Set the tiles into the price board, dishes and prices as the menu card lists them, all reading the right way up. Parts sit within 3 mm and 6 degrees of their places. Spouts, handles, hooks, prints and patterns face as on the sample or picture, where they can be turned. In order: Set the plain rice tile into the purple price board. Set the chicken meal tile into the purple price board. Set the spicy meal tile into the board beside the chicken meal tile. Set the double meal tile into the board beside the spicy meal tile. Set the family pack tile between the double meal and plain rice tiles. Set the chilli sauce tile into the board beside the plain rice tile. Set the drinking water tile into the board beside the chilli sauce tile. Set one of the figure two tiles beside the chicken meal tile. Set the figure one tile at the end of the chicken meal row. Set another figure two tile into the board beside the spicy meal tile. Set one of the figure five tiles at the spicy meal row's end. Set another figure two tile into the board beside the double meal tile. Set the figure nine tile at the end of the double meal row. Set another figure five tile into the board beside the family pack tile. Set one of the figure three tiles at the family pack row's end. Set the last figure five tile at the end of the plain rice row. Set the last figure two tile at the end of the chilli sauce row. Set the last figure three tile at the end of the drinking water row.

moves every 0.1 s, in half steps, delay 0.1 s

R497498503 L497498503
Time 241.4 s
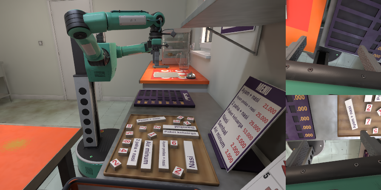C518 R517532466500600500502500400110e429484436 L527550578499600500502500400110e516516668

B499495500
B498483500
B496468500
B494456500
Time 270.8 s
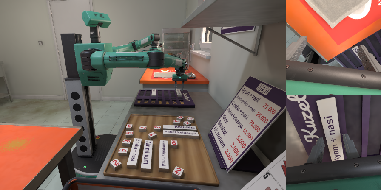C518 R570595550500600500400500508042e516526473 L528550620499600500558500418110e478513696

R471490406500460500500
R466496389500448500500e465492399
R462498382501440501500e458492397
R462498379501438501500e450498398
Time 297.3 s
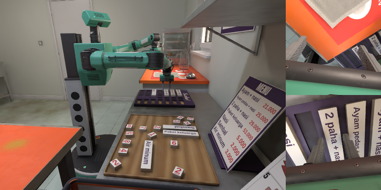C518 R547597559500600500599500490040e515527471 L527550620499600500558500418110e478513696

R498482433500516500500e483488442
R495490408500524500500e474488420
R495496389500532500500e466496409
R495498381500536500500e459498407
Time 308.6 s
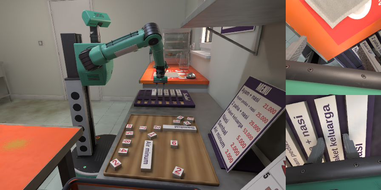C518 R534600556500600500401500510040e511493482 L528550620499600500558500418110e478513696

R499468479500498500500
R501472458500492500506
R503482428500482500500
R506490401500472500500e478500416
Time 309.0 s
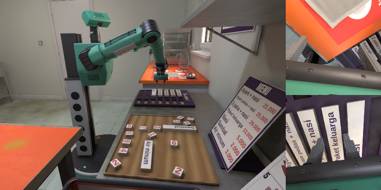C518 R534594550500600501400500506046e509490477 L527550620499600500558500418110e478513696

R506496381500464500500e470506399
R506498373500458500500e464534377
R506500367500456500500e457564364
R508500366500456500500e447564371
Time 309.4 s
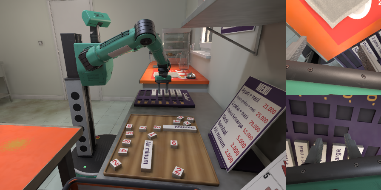C518 R536594521500600501404500474046e499496446 L527550620499600500558500418110e478513696

R508500366499456501500e438562382
R508500369497456500500
R508498369499456499500
R508496369499456499500
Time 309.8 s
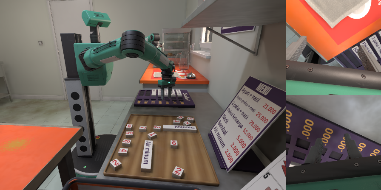C518 R538594492500600501417501444046e484506423 L528550620499600500558500418110e478513696

R508498369499456501500e431542433
R508500369499456501500e430538440
R506500367499456499500e438528454
R508498371499456499500e443520463
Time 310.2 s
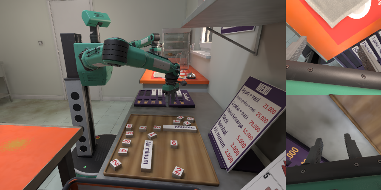C518 R540594463500600501440501420046e468513409 L528550620499600500558500418110e478513696

R508498371500454500500e450518470
R506502370500454500500e455514476
R506504376497456500500
R506506387497460500500
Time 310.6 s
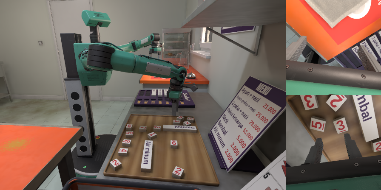C518 R542595435500600501470501405046e457517403 L527549620499600500558500418110e478513696

R505506412499468499500
R503506439499478499500
R502504468
R500502489500496500500
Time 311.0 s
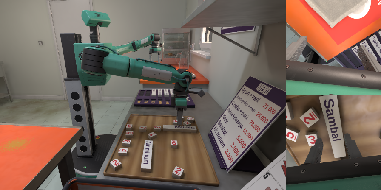C518 R543596420501600501486501401046e454519402 L527550620499600500558501418110e478513696

hold
R499498501
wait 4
R498496504
hold
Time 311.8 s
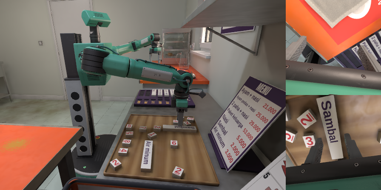C518 R543597420501600501487501401046e454520402 L528550620499600500558501418110e478513696

R498496504
hold
hold
R499510501
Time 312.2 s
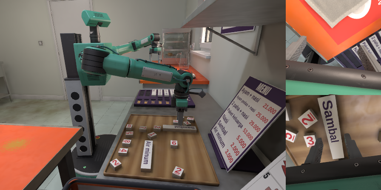C518 R544597420501600501487501401046e454519402 L527550620499600500558501418110e478513696

R497522500
R497528500
R499526501
R499520501
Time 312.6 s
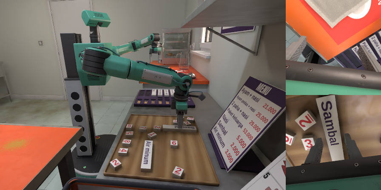C518 R544602420500600501487501401046e455521402 L528550620499600500558501418110e478513696

R497514503
R497508503e510496505
R499502501
hold
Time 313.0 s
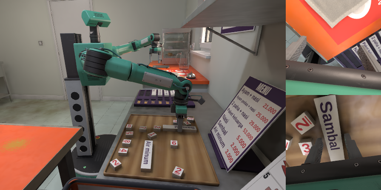C518 R544605420500600501487501401046e456521402 L527550620499600500558501418110e478513696

hold
R497498500500500500460
R497498500500500500460
R499496501500500500466
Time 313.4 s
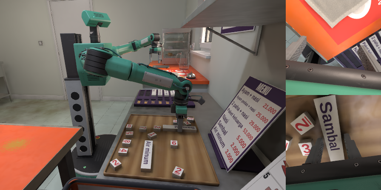C518 R544605420500600501487501401034e456521402 L527550620499600500558501418110e478513696

hold
hold
R497498503
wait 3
R499488501
R499476501
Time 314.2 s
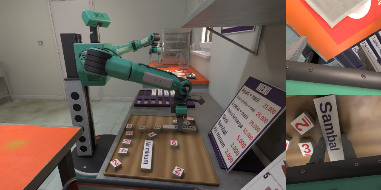C518 R543605420500600501487501401033e456521402 L527550620499600500558501418110e478513696

R499464501
R497456506
R492454518499498501500
R489458538497492500500
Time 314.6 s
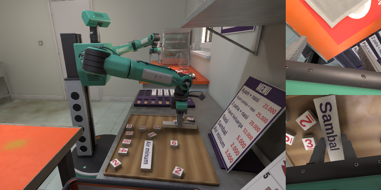C518 R543597421500600501487501401033e454519402 L527550620499600500558501418110e478513696

R483472566500482500500
R476484591500474500500e511486506
R472494610500466500500e520486509
R470496619500462500500e529488514
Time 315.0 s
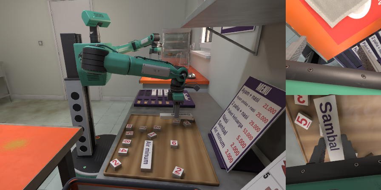C518 R539593436500600500502500400033e455517402 L527549620499600500558501418110e478513696

R470498622501460501500e535486517
R470498622501458501500e542484521
R468498624501458501500e549484525
R467498622500458500500e559488533
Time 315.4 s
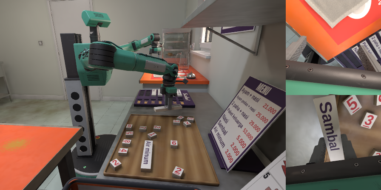C518 R533593463500600500533500406033e464514407 L528550620499600500558501418110e478513696

R467498622500458500500e564486539
R470498622503460500500e568486546
R470498622503460500500e573482557
R470498622500460500500
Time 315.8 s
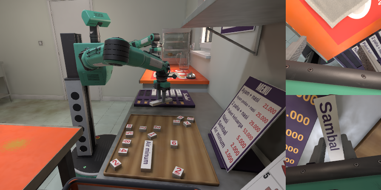C518 R526593489500600500560500420033e478510417 L527550620499600500558501418110e478513696

R468498621500460500500
R468498621501458499500e576490580
R468498621501458499500e574488587
R468498621500460500500e574494598
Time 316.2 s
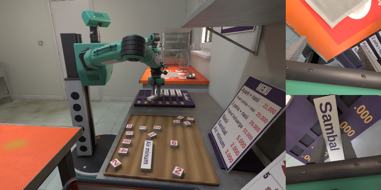C518 R520593515501600500582499443033e495508434 L528550620499600500558501418110e478513696

R468500621501460501500e568498604
R468502621501458501500e562504609
R469506615501460499500e554508609
R472508604501464499500e543510600
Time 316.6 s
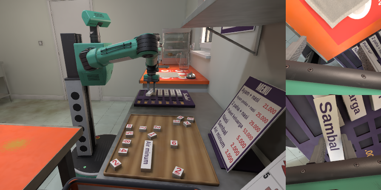C518 R513593542500600500596500470033e509508458 L528550620499600500558500418110e478513696

R478510581503472500500e529510580
R484510556501480501500e520514559
R489506529500490500500
R495504510
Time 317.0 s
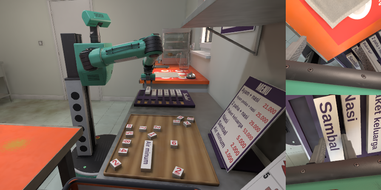C518 R509596558500600500599500489033e513509471 L528550620499600500558500418110e478513696

R497502500501500499500
hold
hold
hold
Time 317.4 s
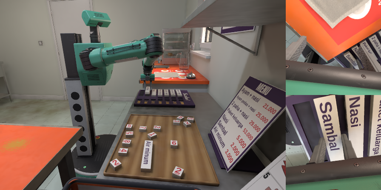C518 R509597559500600500599500489033e514510472 L527550620499600500558500418110e478513696

hold
hold
R500498494
hold
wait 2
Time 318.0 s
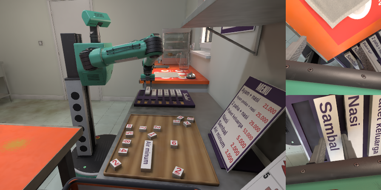C518 R509597558500600500599500489033e513510471 L527550620499600500558500418110e478513696

R496508498
R496518498
R497522497
R499518499
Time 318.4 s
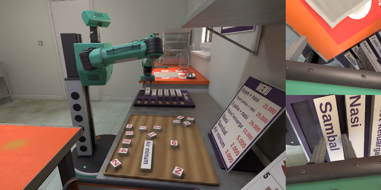C518 R509599558500600500599500489033e514512471 L527550620499600500558500418110e478513696

R499514499
R499510499
hold
hold
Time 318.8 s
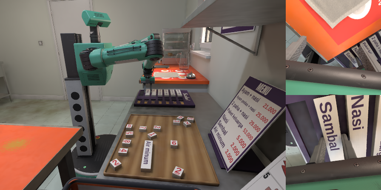C518 R509602558500600500599500489033e514513472 L527550620499600500558500418110e478513696

R499502499501500501510
R499502499501500501507
hold
hold
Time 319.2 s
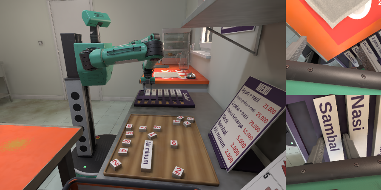C518 R509603558499600501599501489040e514514472 L527550620499600500558500418110e478513696

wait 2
R499492499
R497484497
R497474497
R497468494
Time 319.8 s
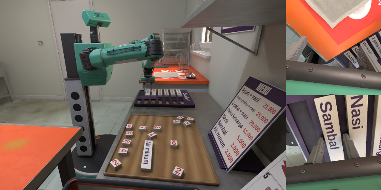C518 R509600558499600501599501489040e514512471 L528550620499600500558500418110e478513696

R498468480e491478481
R497472462500500500506
R498482431
R494490404
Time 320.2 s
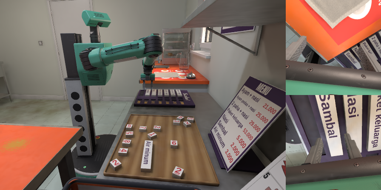C518 R509594550500600501599500489046e510508462 L527550620499600500558500418110e478513696

R493496385e451496393
R493498377e438496385
R495498375e427500382
R495500373
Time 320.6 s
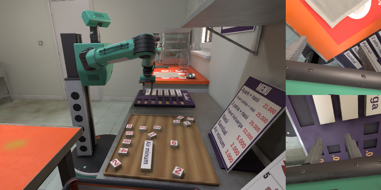C518 R508594524500600501599500489046e497508436 L527550620499600500558500418110e478513696

R495500373
R495498373
R494498374e391516408
R495498373e386520420
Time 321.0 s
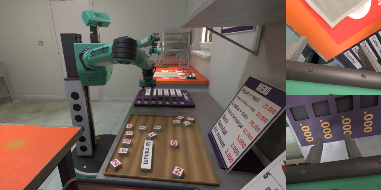C518 R507594496500600502599500490046e474512413 L528550620499600500558500418110e478513696

R495498375e383528429
R495500373497500500500e383534440
R495498373e385538452
R495498375e389540462
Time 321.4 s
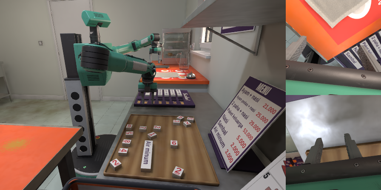C518 R506594469500600501599500490046e447519399 L527549620499600500558500418110e478513696

R495498373e397542473
R496498374
R496498374
R495498373
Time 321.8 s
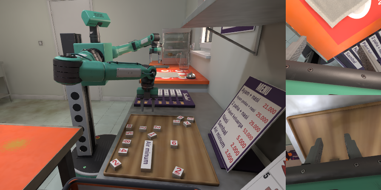C518 R505594445500600501599500490046e430526395 L527550620499600500558500418110e478513696

R496498374
R496498374e453526503
R496498374
R496496374
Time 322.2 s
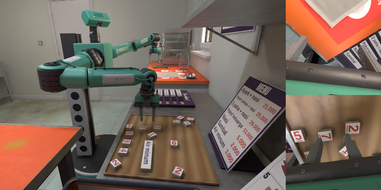C518 R504594418500600501599500490046e415533395 L527550620499600500558500418110e478513696

R496498374
R496500374
R498502381e503500500
R497502392e513500499
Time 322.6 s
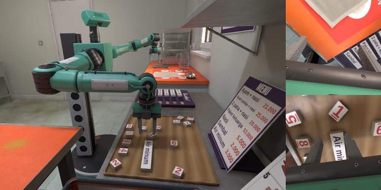C518 R503595387500600501599500490046e410535395 L527550620499600500558501418110e478513696

R498502414
R500502439
R502502468
R502500487
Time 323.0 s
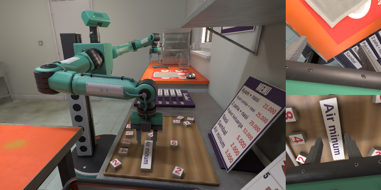C518 R503596374500600501599500490046e412535395 L527549619499600500558501418110e478513696

hold
hold
hold
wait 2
R498496504
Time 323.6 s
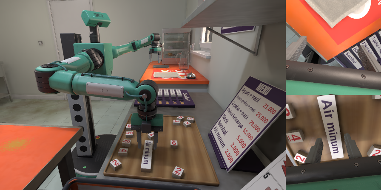C518 R503597373500600500599500490046e413534395 L527550620499600500558501418110e478513696

R498496507
hold
hold
hold
R499510501
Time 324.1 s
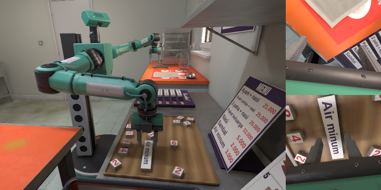C518 R503597373500600500599500490046e412534395 L527550620499600500558501418110e478513696

R499522501
R499526501
R499526501
R499520501
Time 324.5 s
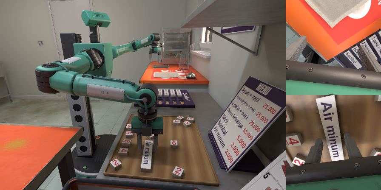C518 R503602373500600500599500490046e413534395 L528550620499600500558501418110e478513696

R499512501
R499508501
hold
hold
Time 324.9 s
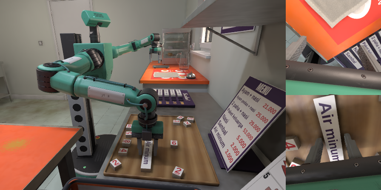C518 R503605373500600500599500490046e414533395 L527550620499600500558501418110e478513696

R497498503499500499460
R497498503500500500460
R499496501500500500466
hold
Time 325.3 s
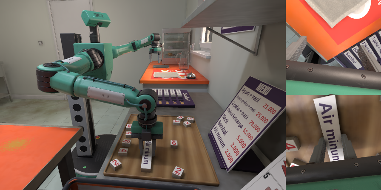C518 R503605373500600500599500490033e414534395 L527550620499600500558501418110e478513696

hold
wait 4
R499488501
R499476501
R497464503
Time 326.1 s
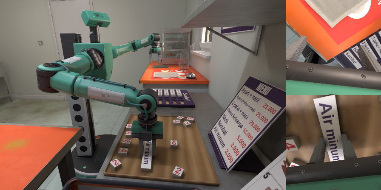C518 R503604373500600500599500490033e413534395 L528550620499600500558501418110e478513696

R498456507
R498454521
R496458540
R495472568e486512502
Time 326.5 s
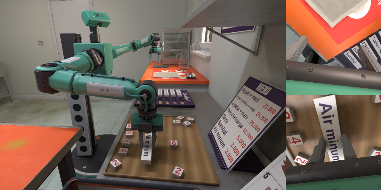C518 R503595376501600500599499490033e411534395 L527550620499600500558501418110e478513696

R495486596e489516503
R495494614
R494498624
R494498627
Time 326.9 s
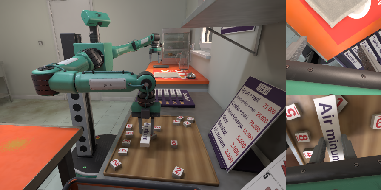C518 R502593397501600499599499490033e409536395 L527550620499600500558501418110e478513696

R495496629
R494498630e531490498
R494498630
R495498631
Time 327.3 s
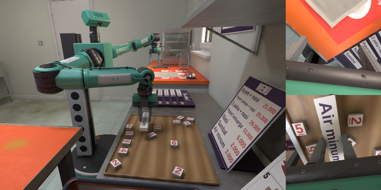C518 R501593421500600499599500490033e412535395 L527550620499600500558501418110e478513696

R495498631
R494498630
R494498630
R496500630e610452517
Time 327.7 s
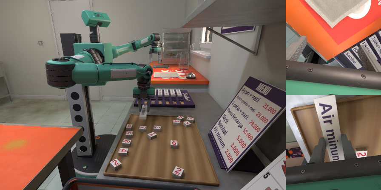C518 R500592452500600499599500490033e430526395 L528550620499600500558501418110e478513696

R495500631e624446529
R494498630e629448540
R494498630e636454556
R495498631e640456569
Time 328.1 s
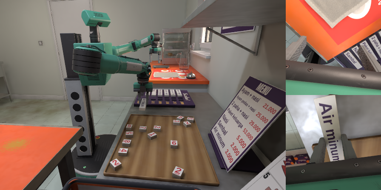C518 R499593480500600499599500489033e457515404 L528550620499600500558501418110e478513696

R495498631e640462587
R495498631e635470598
R495500631e626478610
R494500633e617486621
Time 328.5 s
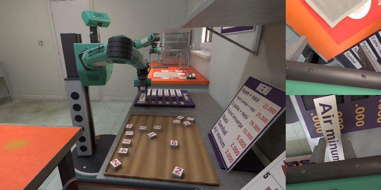C518 R498592507500600499599500490033e486508424 L528550620499600500558501418110e478513696

R494500633e604492625
R494502633e591496628
R494504630e577500634
R494506624e563506630
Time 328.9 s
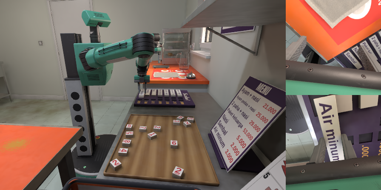C518 R497593535500600499599500490033e506506452 L528550620499600500558501418110e478513696

R494510616e549510619
R495512590e533514593
R495510562
R498508532
